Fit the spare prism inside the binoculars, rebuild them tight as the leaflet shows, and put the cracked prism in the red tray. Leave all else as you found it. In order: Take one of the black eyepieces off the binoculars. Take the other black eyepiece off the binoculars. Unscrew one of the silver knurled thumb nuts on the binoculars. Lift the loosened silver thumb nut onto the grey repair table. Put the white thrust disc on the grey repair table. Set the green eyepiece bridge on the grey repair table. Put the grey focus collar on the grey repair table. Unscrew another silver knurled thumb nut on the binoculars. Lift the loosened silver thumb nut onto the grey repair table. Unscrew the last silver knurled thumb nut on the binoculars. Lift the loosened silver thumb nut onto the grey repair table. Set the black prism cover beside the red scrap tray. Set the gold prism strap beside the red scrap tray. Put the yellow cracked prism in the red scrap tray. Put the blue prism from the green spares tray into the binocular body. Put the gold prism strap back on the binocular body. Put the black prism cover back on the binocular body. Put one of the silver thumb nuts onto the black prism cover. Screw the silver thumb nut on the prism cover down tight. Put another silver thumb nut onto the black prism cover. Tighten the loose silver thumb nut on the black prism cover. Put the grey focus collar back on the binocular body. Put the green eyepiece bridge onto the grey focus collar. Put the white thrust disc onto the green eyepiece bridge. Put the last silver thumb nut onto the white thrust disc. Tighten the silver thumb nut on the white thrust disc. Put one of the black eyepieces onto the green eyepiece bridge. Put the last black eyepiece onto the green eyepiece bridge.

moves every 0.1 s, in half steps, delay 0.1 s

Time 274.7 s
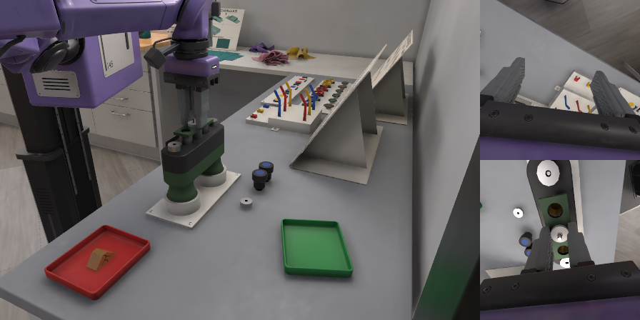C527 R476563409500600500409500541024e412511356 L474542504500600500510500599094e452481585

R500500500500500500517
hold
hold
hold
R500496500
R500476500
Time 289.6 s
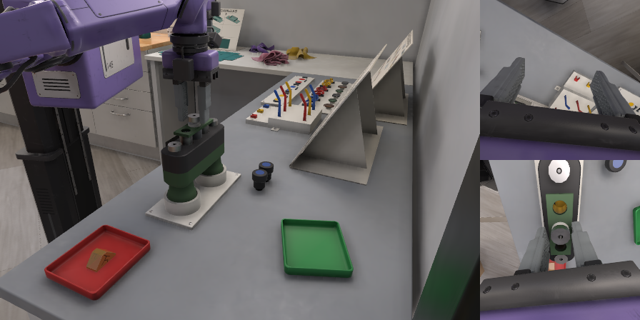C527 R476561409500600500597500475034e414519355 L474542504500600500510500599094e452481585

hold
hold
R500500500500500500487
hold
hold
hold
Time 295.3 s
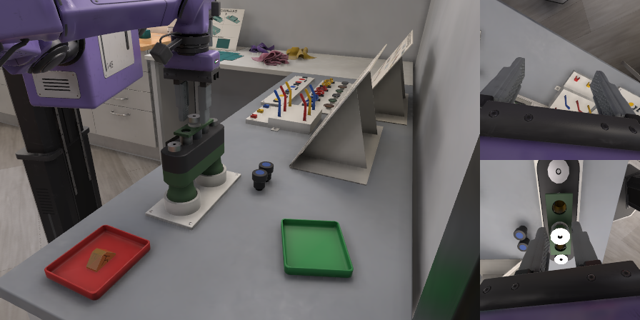C527 R477561409500600500401500517034e412513356 L474542504500600500510500599094e452481585

R500500500500344500500
R500500500500344500500
R500500500500342500500
R500500500500342500500
R498500500500342500500
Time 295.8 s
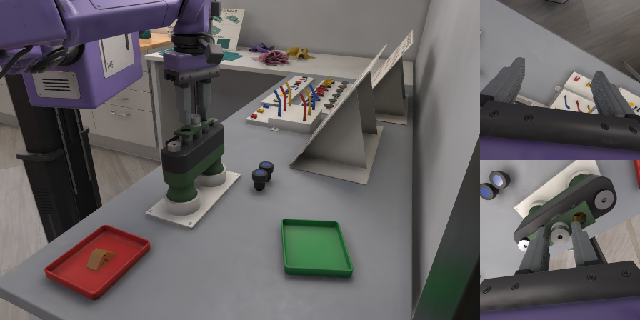C527 R477561409500600500434500424034e413515355 L474542504500600500510500599094e452481585

R498500500500344500500
R498500500502344500500e502518498
R500498500502344500500
R500500500502344500500
R500500500500344500500
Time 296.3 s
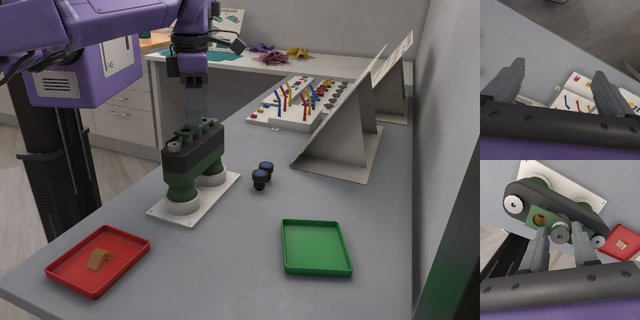C527 R476561409500600500541500409034e414518355 L474542504500600500510500599094e452481585

R500500500500342500500
R500500500500368500500
R500500500500412500500
R500500500500454500500
hold
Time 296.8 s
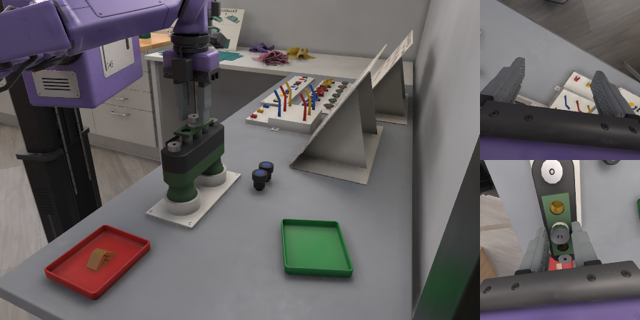C527 R476561409500600500595500468034e414519355 L474542504500600500510500599094e452481585

hold
hold
hold
hold
R500500500500500500487
hold
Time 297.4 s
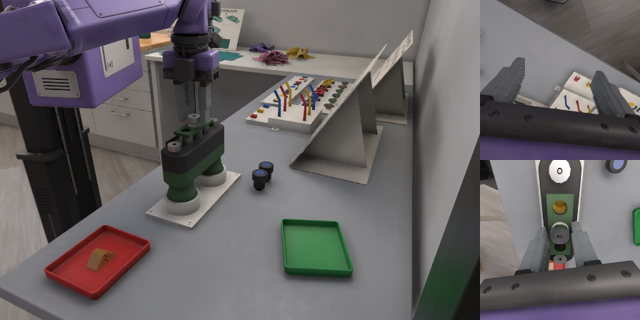C527 R476561409500600500597500476034e414519355 L474542504500600500510500599094e452481585

hold
hold
R500500500500526500500
R500500500500568500494
R500500500500612500500
R500500500500638500500e498494500
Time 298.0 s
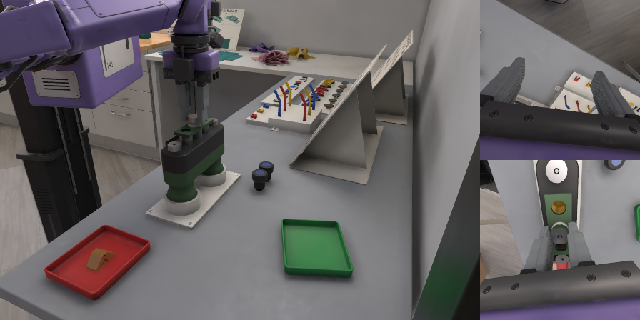C527 R476561409500600500594500466025e414519355 L474542504500600500510500599094e452481585

R500500500500650500500
R500500500500654500500
R500500500500656500500
R500500500500658500500
R500500500500658500500e498492500
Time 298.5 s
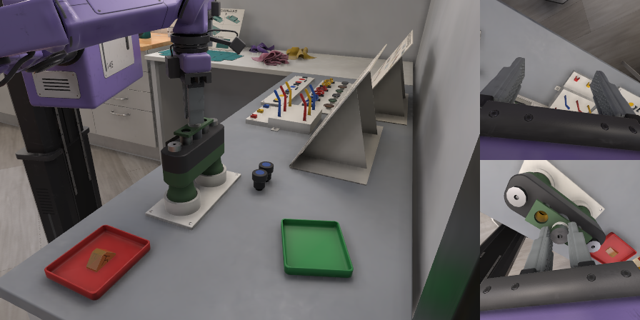C527 R476561409500600500517500401025e413517355 L474542504500600500510500599094e452481585

R500500500500658500500
R500500500500656500500
R500500500500656500500
R500500500500656500500
R500500500500658500500e498492500
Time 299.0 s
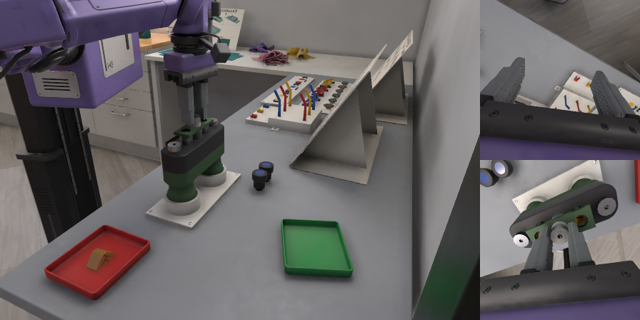C527 R476561409500600500431500427025e413515355 L474542504500600500510500599094e452481585

R500500500500658500500
R500500500500658500500
R500500500500656500500
R500500500500656500500
R500500500500656500500e498490502
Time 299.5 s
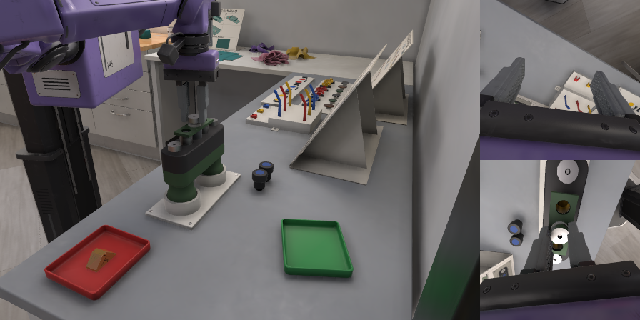C527 R476561409500600500402500522025e412513355 L474542504500600500510500599094e452481585

R500500500500658500500
R500500500500658500500
R500500500500656500500
R500500500500656500500
R500500500500656500500e498490502
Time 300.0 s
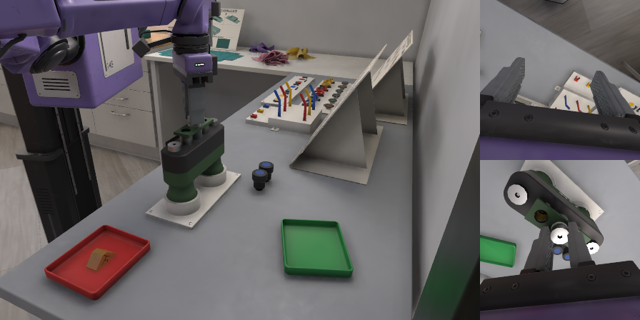C527 R477561409500600500478500597025e412510356 L474542504500600500510500599094e452481585

R500500500500658500500
R500500500500658500500
R500500500500658500500
R500500500500656500500
R500500500500632500500e494484503
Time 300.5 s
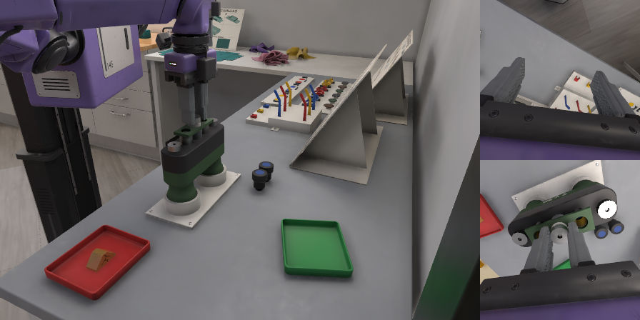C527 R477561409500600500565500576025e411508357 L474542504500600500510500599094e452481585

R500500500500588500500
R500500500500546500510
R500500500500518500509
hold
hold
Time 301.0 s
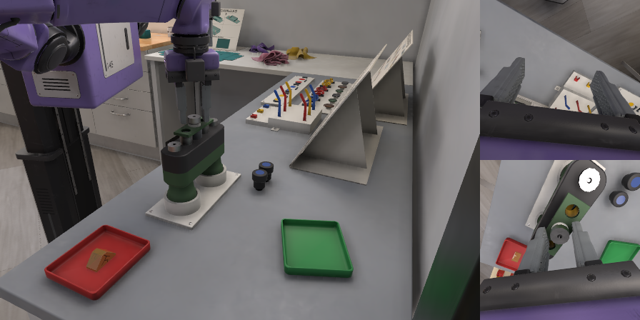C527 R477561409500600500596500528035e411505357 L474542504500600500510500599094e452481585

R500500500500478500500
R500500500500436500500
R500500500500398500500
R500500500500372500500
R498500500500360500500e503524493
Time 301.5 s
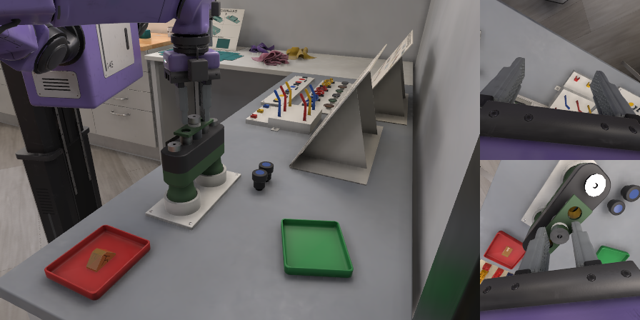C527 R477561409500600500583500556034e411507357 L474542504500600500510500599094e452481585

R498500500500356500500
R500500500500356500500
R500500500500356500500
R500500500500356500500
R500500500500354500500
